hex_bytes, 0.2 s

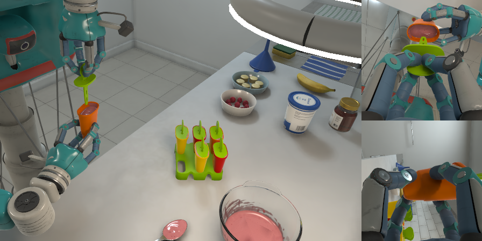R -184 463 560, 26 -14 96, 67 -68 -28, 29, tips 0 -17 122, 22 0 123, 0 25 123, -18 0 122. L -176 311 572, -6 100 0, 53 3 -84, 1, tips 0 8 122, 9 0 122, 0 -7 122, -8 0 122. Camera 602, 4 60 80, 100 -7 0

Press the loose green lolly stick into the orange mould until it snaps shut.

800800800800800800E3F8008008008008008008008008008008008008057FE9087E0824806FFF800800800800800800800800800800800800
